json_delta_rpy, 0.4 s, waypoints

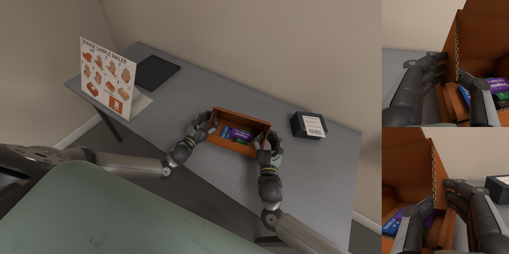R 582 -104 119, 97 22 2, 22 -97 0, 0, tips 0 -10 145, 23 4 143, 0 6 145, -23 8 147. L 584 134 111, 97 -25 6, -25 -97 2, 0, tips 0 11 143, 23 -4 144, 0 -5 145, -23 -6 144. Base. Head 24 54. Camera 116 30 691, 53 24 -81, 41 -91 0

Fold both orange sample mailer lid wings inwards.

{"right": {"position": {"x": -1.2, "y": 1.4, "z": 2.7}, "rotation": {"roll": -0.1, "pitch": 0.5, "yaw": 0.3}, "thumb": {"thumb_x": 0.0, "thumb_y": -1.5, "thumb_z": -0.6}, "index": {"index_x": 0.0, "index_y": 1.0, "index_z": 0.0}, "middle": {"middle_x": 0.0, "middle_y": 0.7, "middle_z": -0.3}, "ring": {"ring_x": 0.0, "ring_y": 2.2, "ring_z": -0.8}}, "left": {"position": {"x": 0.9, "y": -3.7, "z": -13.7}, "rotation": {"roll": 1.4, "pitch": 1.6, "yaw": -0.6}, "thumb": {"thumb_x": 0.0, "thumb_y": -25.9, "thumb_z": -16.9}, "index": {"index_x": 0.0, "index_y": 14.4, "index_z": -6.1}, "middle": {"middle_x": 0.0, "middle_y": 14.0, "middle_z": -7.1}, "ring": {"ring_x": 0.0, "ring_y": 9.5, "ring_z": -4.8}}, "base": {"forward": 0.1, "left": -0.2, "turn_left": 0.0}, "head": {"pan": -0.1, "tilt": 0.0}}
